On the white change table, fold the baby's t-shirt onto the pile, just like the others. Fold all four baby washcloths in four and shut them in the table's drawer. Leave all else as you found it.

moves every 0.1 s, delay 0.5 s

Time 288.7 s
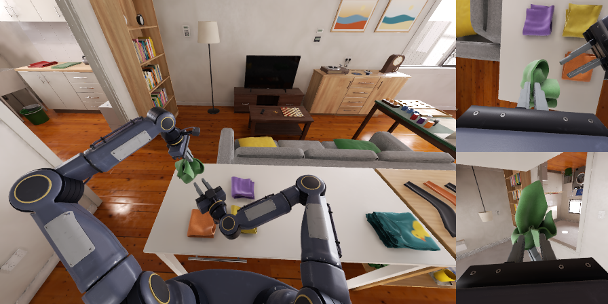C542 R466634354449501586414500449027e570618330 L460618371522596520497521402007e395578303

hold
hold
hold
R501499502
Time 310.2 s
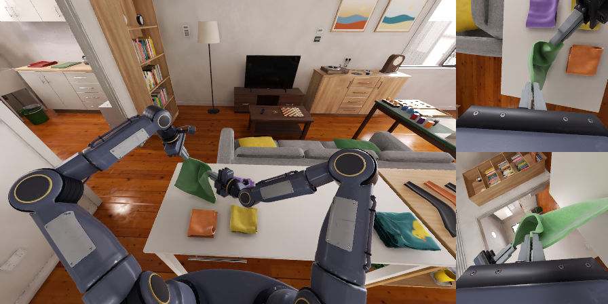C542 R477634366426521564497594466003e578571313 L453618375519596520497521402002e395578303

R503496503509494487500 L497500501500500501500
R503496502509493487500 L496500501
R502496502509493488500 L496499501
R502495502509493488500 L496499502
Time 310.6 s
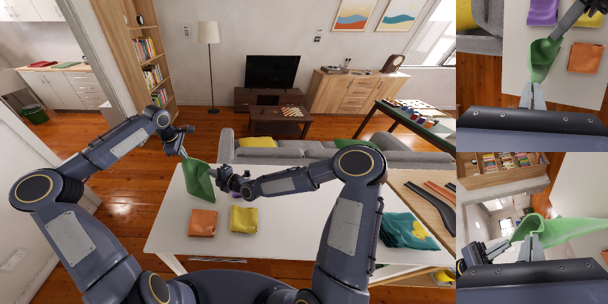C542 R478633368425527561516596478003e576565309 L452619376518596520497521402002e394578303

R502495503509493487500 L496499502500500501500
R503495503509493487500 L497499501
R503495503509492488500 L497499501
R503495503508492488500 L496500502
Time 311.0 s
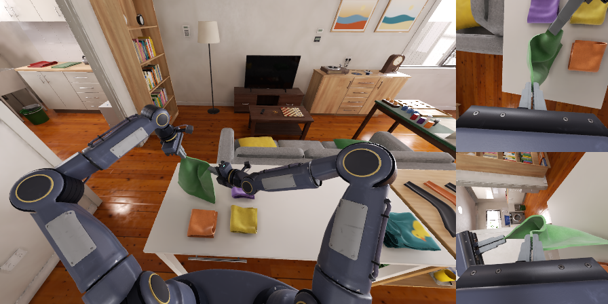C542 R479631369426533558536593493003e575561306 L450619377517596520496521402002e394578303

R503496503508492488500 L496500502500499501500
R502495502509492489500 L496500501
R503495503509491489500 L496499501
R502495503508490489500 L496499502500500501500e499504503
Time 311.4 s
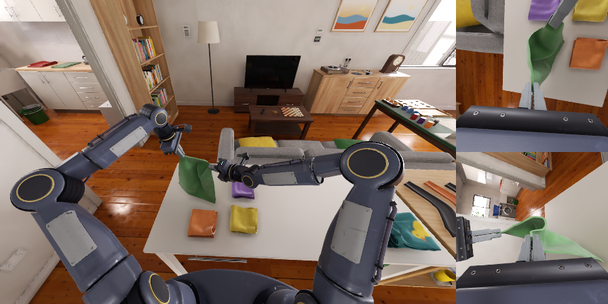C542 R480629371426541554555583512003e576559304 L448619378517597520496521402002e395578303

R503495503508490489500 L496500502
R503495503508490490500 L496500502500500501500
R503494503508490490500 L495500502
R504494504508489490500e513524510 L496499502
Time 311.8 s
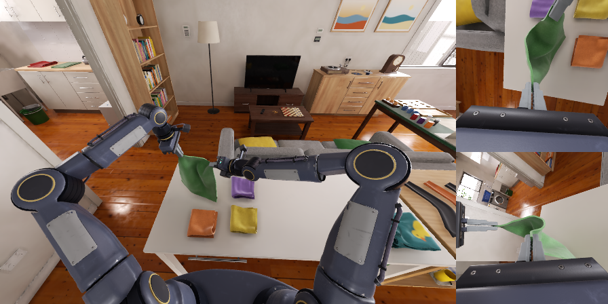C542 R481628373427547550566569530003e580562304 L446619379516597520497521402002e395578303

R503495504508489490500e510522510 L496500501500500501500
R503495503508489491500e506519509 L496500502
R503494503508488491500e504518509 L495499502501500501500
R503494503508488492500e503518509 L495499502
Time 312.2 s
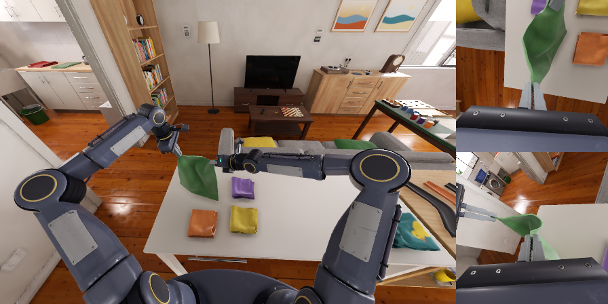C542 R482626375428553545570553548003e587570308 L443620381515597520497521402002e394580304

R502493503508487492500e502517509 L495499502500500501500
R503493504508487492500 L495500502
R503494504507488492500 L496500502500500501500
R503496504507488492500 L495500502
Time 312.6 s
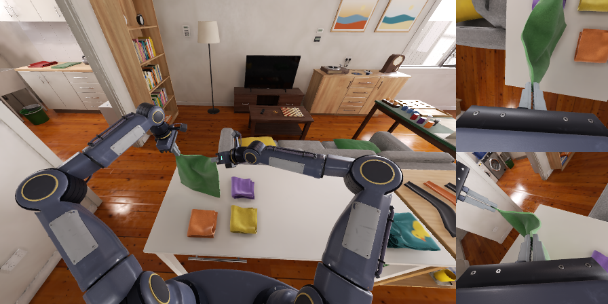C542 R483624377429558540567539563003e590578311 L442620382514597520496521402002e394580304

R503497504508487493500 L495499502
R503498504508486494500 L495500502500500501500
R502498503507485495500 L495500502
R502498503506485496500 L495499502
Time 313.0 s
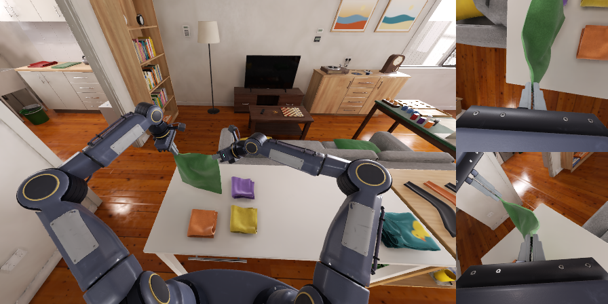C542 R484621379430563533556521580003e590584315 L439620384512597520496521402002e395580305

R503499504507485496500 L495499502500500501500
R504500504507485496500 L495500502
R504500504506486496500 L495500502501500501500
R503499503505488497500 L496500501
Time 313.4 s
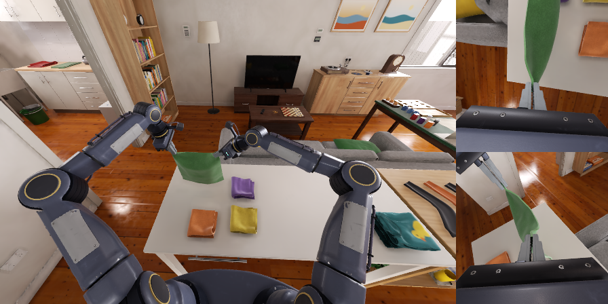C542 R485620381430567525539506592003e588589318 L436620385511597520496521402002e395581305

R502499502504491497500e492507505 L497499500500499501500
R502500500503495498500 L498499500
R502499499 L499499499500500501500
hold
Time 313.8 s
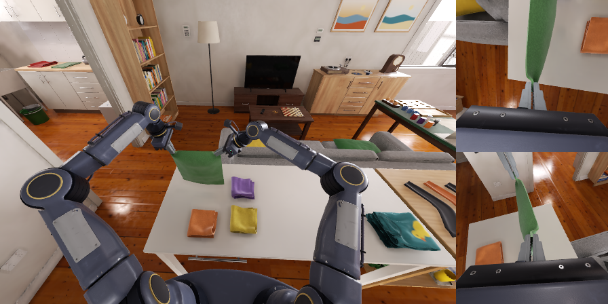C542 R487621383429569516520497598003e584594322 L434621387511597520496521402002e395581305

L500499499
hold
hold
hold
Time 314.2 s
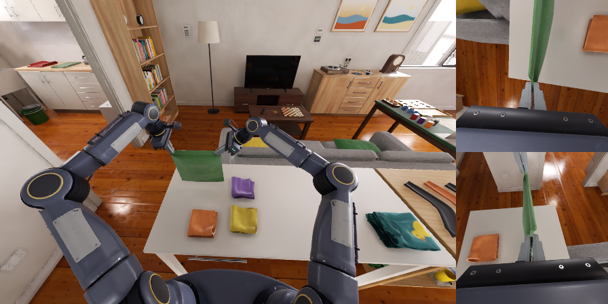C542 R487621384430570512508491599003e583595323 L433621387510597521496521402002e395581305

hold
hold
hold
hold
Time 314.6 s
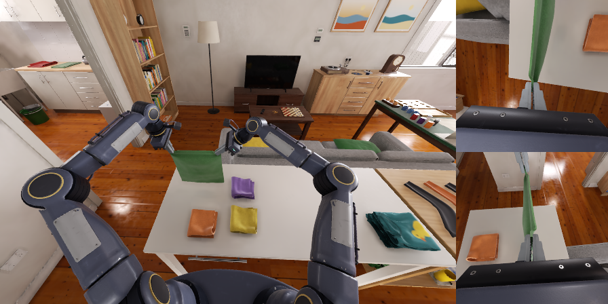C542 R487621384430570512508491599003e583595323 L433621387510597521496521402002e395581306

hold
hold
hold
hold
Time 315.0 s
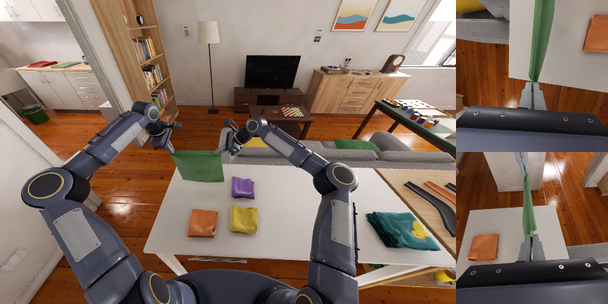C542 R487621384430570512508491599003e583595323 L433621387510597521496521402002e395581306

hold
hold
hold
hold
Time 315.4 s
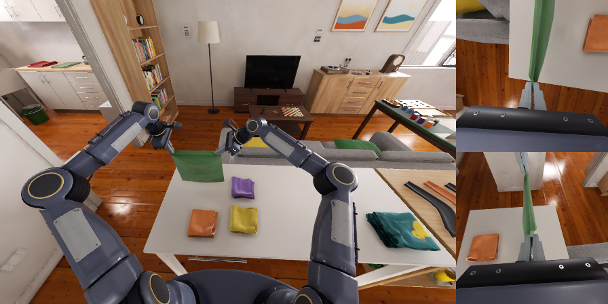C542 R487621384430570512508491599003e583595323 L433621387510597521496521402002e395581306

hold
hold
hold
hold
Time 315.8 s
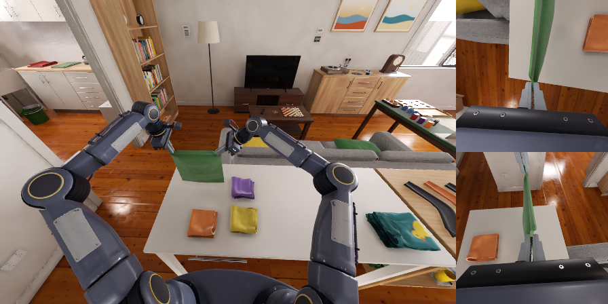C542 R487621384430570512508491599003e583595323 L433621387510597521496521402002e395581306

hold
hold
hold
hold
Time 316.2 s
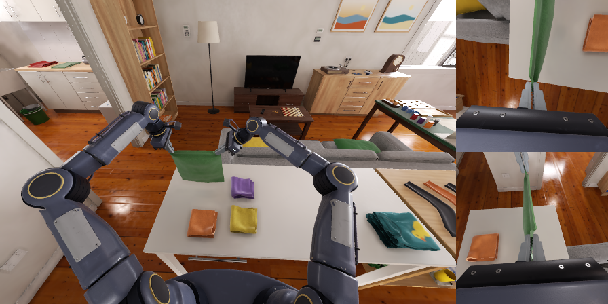C542 R487621384430570512508491599003e583595323 L433621387510597521496521402002e395581306

hold
hold
R501505500 L500504499
R500510500500501500500 L500510499
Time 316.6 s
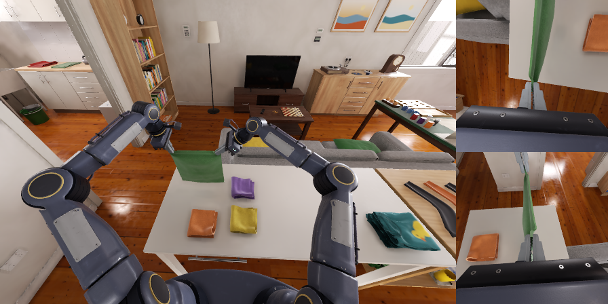C542 R487621384430570512508491599003e583595323 L433621387510597521496521402002e395581306

R500515495 L499516495
R501517489 L499518489e490508495
R501518485501501499500 L500517485
R501517483 L500516483
R501516481500500499500e511506496 L499515481
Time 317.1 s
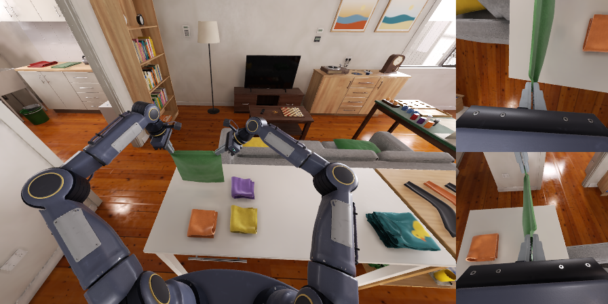C542 R487623385430570512509491599003e583596323 L433623387510597520496521402002e395582306

R501515481 L499514480
R501515481500500499500 L499514480
R501515480 L500515480
R501515481500500499500 L500515481
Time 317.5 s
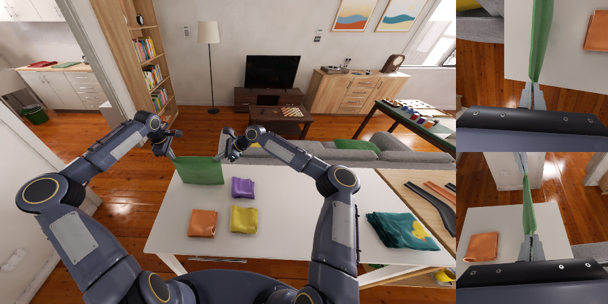C542 R486630380431571514510490599003e587598321 L433630383510597521496521402002e390584302

R501515481 L499515482e492505490
R501516481499500499500 L499515482e492506490
R501516482 L499515482e493504490
R500515482500500499500 L499516482e493503490
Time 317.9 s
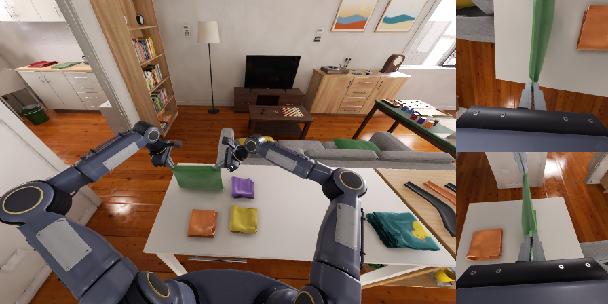C542 R486637372431571513509490599003e591599320 L433637375510597521496521402002e385584295

R501516482 L499516482
R501516482500500499500 L499516481
R501516483 L499516482
R501516482500500498500e502500499 L500516482
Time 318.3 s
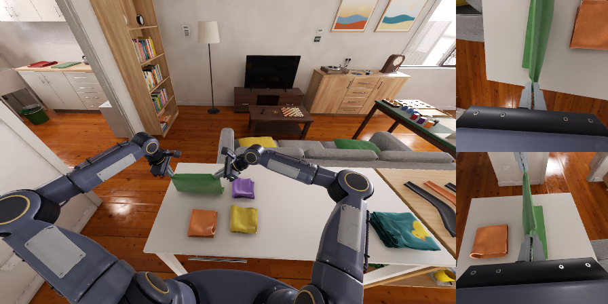C542 R485644365432572513509491599003e594599318 L432644368510597521496521402002e382585290

R501516482 L500516483
R501513485 L499513486
R501510489 L500509489
R501505493500500499500 L500504493e498504498
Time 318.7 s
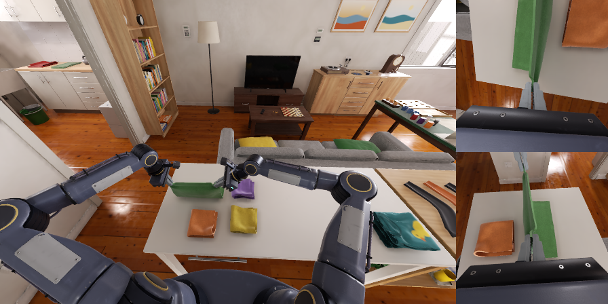C542 R485651358432573513509491599003e596599317 L432651360510597521496521402002e379587285

hold
hold
hold
R502500503498500500500 L500500504496500501500
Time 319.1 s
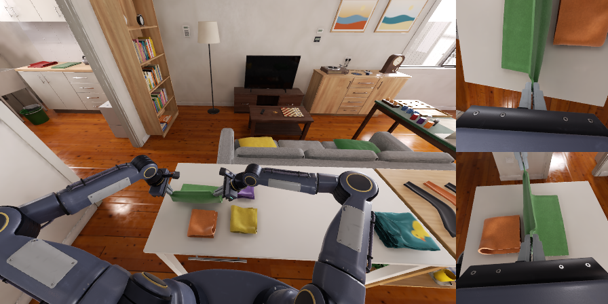C542 R485658351433574513509491599003e596599317 L432658354510597521496521402002e377587282

R502500508497499499500 L501501509492501501500
R503502513495499499500 L502502514489502501500
R503503514494499499500 L502503516487502502500
R503504514493498498500 L502504517487502502500
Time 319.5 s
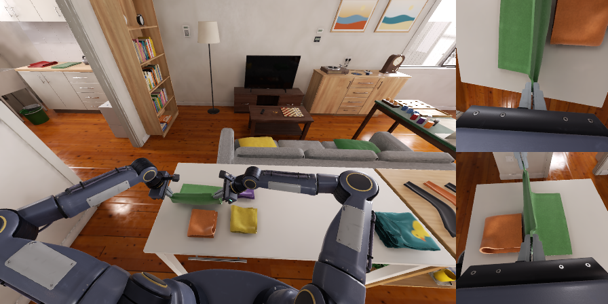C542 R485659350434574513509491599003e596598317 L432659353510597521496521402002e377588282

R503505514492498498500 L502504517488502501500
R502507515492498498500 L502507517489502501500
R503509515492498498500 L503509517490502501500
R503510514493498498500 L503511516491501501500e518518528
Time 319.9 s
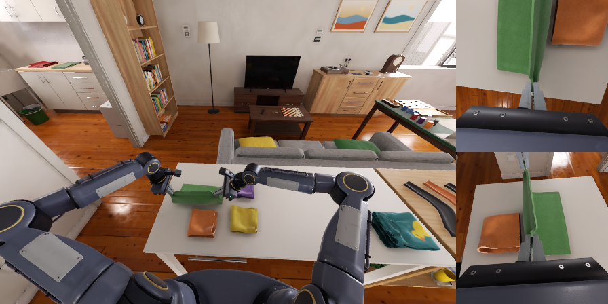C542 R485659355434575508508497600003e594604319 L432660358509599507494508401002e381591294

R503511513493499498500 L502511515491501501500e519519526
R502512513493499497500 L502512515492502501500
R503513513493499498500 L502513515493502501500
R503513512494499498500 L502513514493501501500
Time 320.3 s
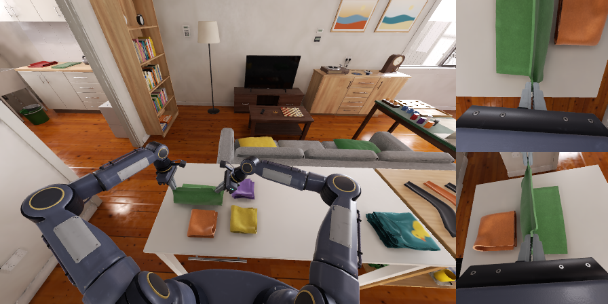C542 R486662362436577497505509600003e589610323 L433663366508599489491490401002e389597307

R502514511494499498500 L502514514493501501500
R502515511494498498500 L502515513493502501500
R502516511494498498500 L502516513493502500500
R503516511494499498500 L502516512493501500500
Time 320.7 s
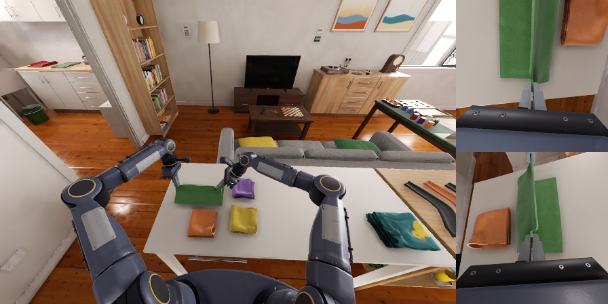C542 R487668368439578487503520598003e582615326 L434668373507597476489476403002e398604318

R502515510495499498500 L502515511494501501500
R502513507496499498500 L502513509495501501500
R502510505497500498500 L501510505497501501500
R502505502 L501505501
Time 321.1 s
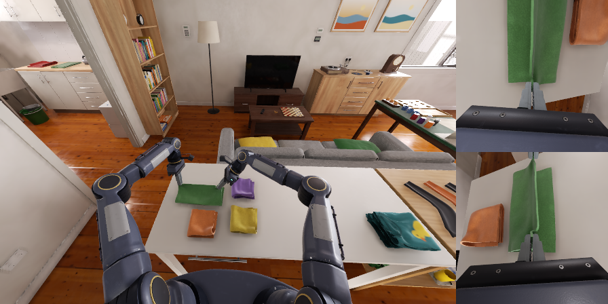C542 R488675373441578478502529596003e574620329 L435675380506593465487466407002e409611327

hold
L500499499
R501499499
hold
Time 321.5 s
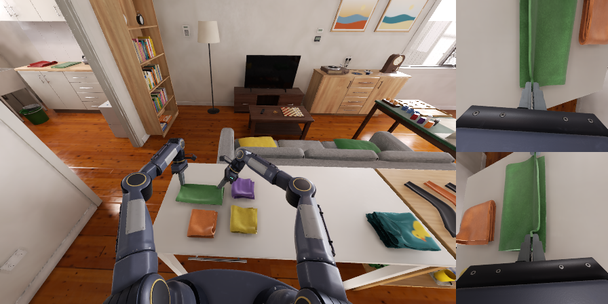C542 R488682378444577471502536593003e565624331 L436682385506590456486457411002e422618333

hold
R501497499500500500519 L500497498499500500519
R501495499 L500495499
R501495500 L501495500
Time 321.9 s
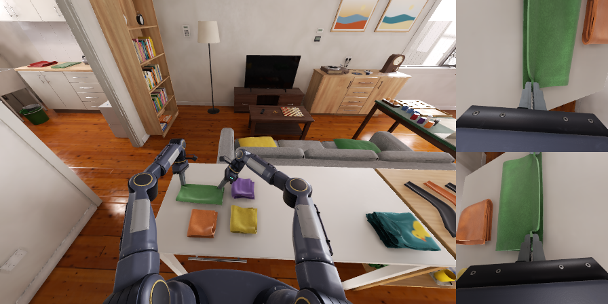C542 R488682378444578471502536593003e565624331 L436682385506590456486457411002e423619333

R501495501 L501495500
R501496501 L501496500
R502496501 L501495501
R506491503 L501491504
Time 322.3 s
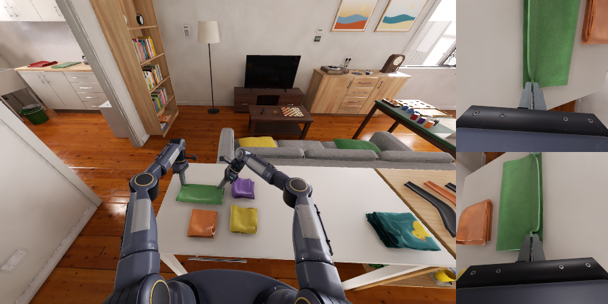C542 R488681378444578471502536593004e565624331 L435681386506589455486457411016e424619334

R509485505 L501486507
R512481505 L502482507
R513479505e500495500 L502484503501500500500e530503506
R509486503 L502491499e512500502
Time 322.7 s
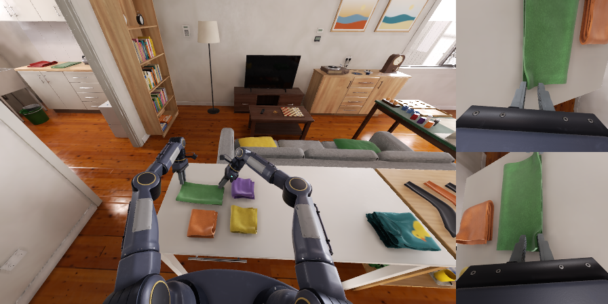C542 R489679380444578471502536593022e564623331 L436679387506589455486457411021e426618334

R502495499
hold
hold
hold
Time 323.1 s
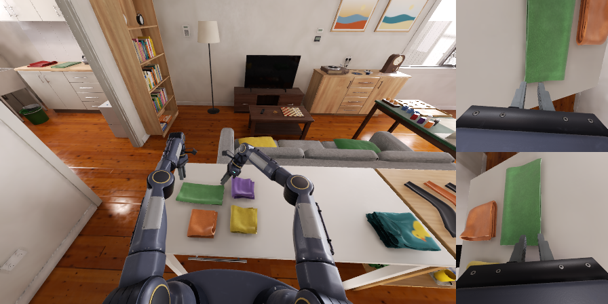C542 R494671382444578471502536593022e565619331 L436673390506590456486457411021e439618337

hold
R503497497501499500500 L500499496501497501503
R505494495502499499500 L501499493503493503505
R507491493503500498500 L502498490504489504500
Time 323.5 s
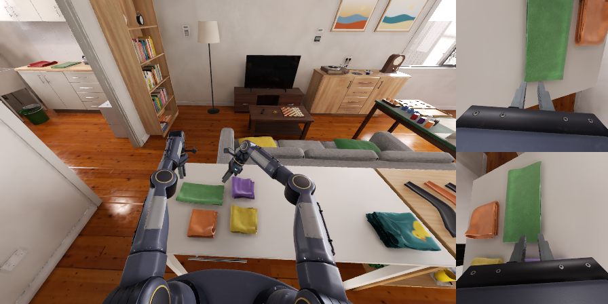C542 R494671382444578471502536593022e565619331 L436673390506590456486457411021e439618337

R510489491504500498500 L503497489505486504500e460491486
R513489491505499498500 L504498490505485505500
R514489490505499497500 L503498491505485505505
R514489489504499497500 L503499492505485505500
R515490489504499498500 L503499492505485505503
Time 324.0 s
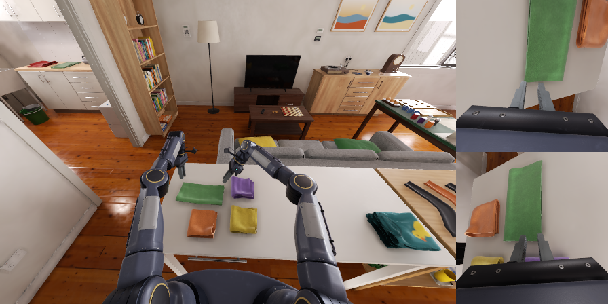C542 R496669381445579473502534594022e570617330 L436673388506591460496460409026e424613334

R516490489505500498500e521491491 L502499492505486504500
R518490488505500497500e522493490 L502499492506486505500
R518491488504499497500e519491490 L502499493505486505500
R519492488504499498500 L502499493505485505505
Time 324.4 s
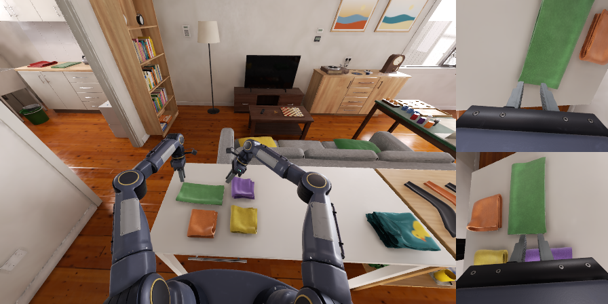C542 R501665377449583478502527596022e579611327 L437673385507595468520468407031e411610328

R519492487504499498500 L501499493505485505500e490495492
R520492486505499497500 L502499493505485505500
R521493486504499497500 L502500493504485503500
R522493486503500497500 L502500493503485502503
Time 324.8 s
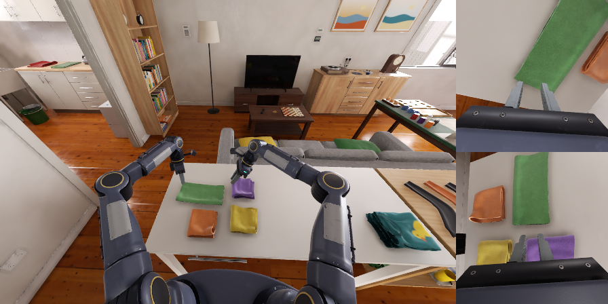C542 R509661372453586484502520598022e588607323 L438673382505597478542478412034e404605323

R524493485502501496500 L502500494503484502500
R525493484502500496500 L503501493503484502500
R527494483503500496500e519491481 L503502493503484502500
R528494483503500496500e519491479 L503502493502484501500
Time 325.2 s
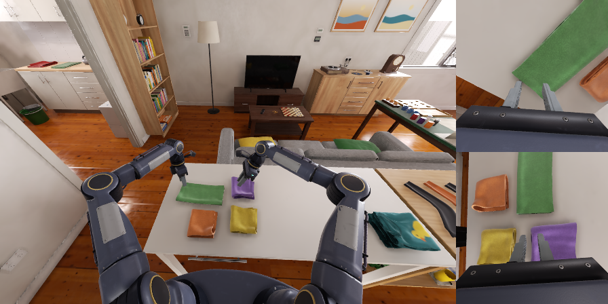C542 R516658368456589489502514599022e597601317 L439673380503599485560486421039e400602320

R530494483502500497500 L503503494502484501500
R531494481502500496500 L502504494503484502504e497499497
R533495480502500496500 L502505494503484502500
R533495481503501496500 L501506495503484501505
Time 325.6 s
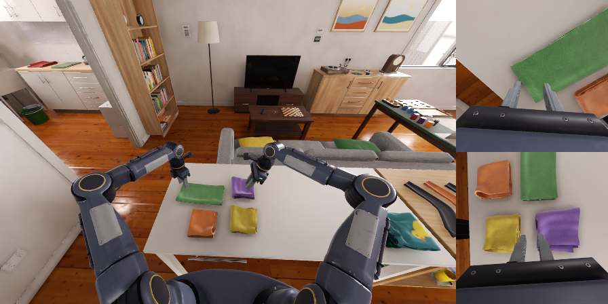C542 R528655360462592493503509600022e606595308 L440674377503600491580493440042e398599317

R535497481503501496500 L501506496502485502500
R537497480502500496500e516492469 L501507497502485502500
R538498481501500497500e515495469 L501509497502487501500
R539499481501500497500e513494468 L500511497501490500500
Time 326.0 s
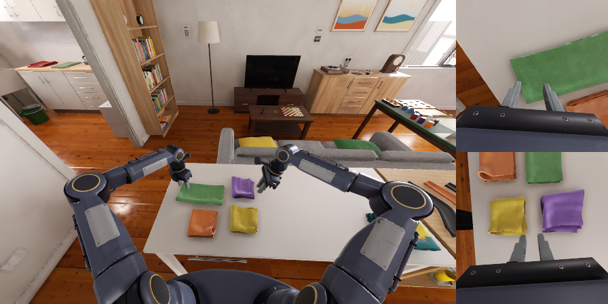C542 R542653353467594497504505600022e614589296 L441676375502600496592496461046e396597315

R534500482500500497500e509494472 L500512498501494500500
R528500486500500497500e506496479 L499511499501496500500
R515499493 L500506499500498500500
R505499497
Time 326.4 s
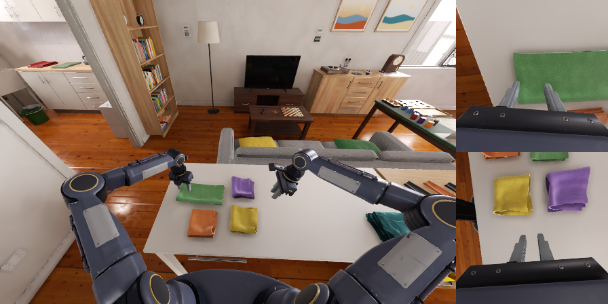C542 R558652344472596501505501600022e621584282 L441680374500600499598500483047e396597315

hold
hold
hold
hold
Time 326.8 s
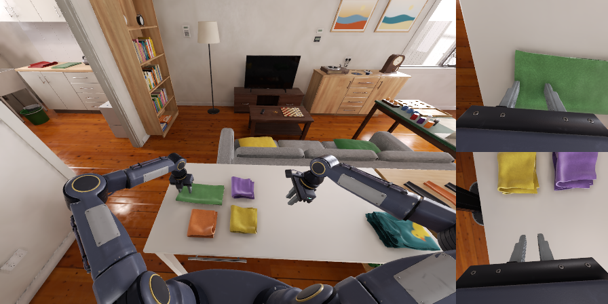C542 R569652339475597501505500600022e624582272 L441684374500600500599500490047e395599315

R499499500
L499499500
R499500499
L499500499
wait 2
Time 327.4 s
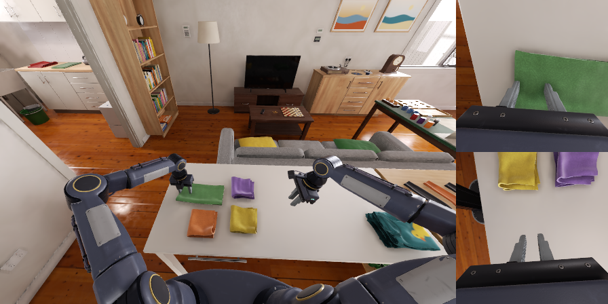C542 R569652339475597501505500600022e624582272 L441684374500600499599500490047e396599315

L500500499
L500501499
L500503499
L500504499
L500503499
